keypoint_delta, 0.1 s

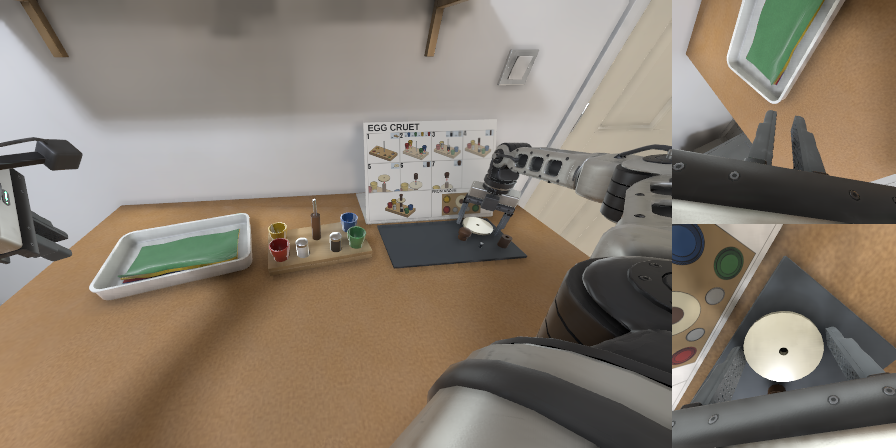R 421 408 524, 0 100 0, 82 0 -57, 89. L -389 211 228, -29 87 41, 50 50 -70, 18. Base. Head -35 38. Camera 432, 0 61 79, 100 0 0

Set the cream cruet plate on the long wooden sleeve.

R500500500504500498496500503 B500500500
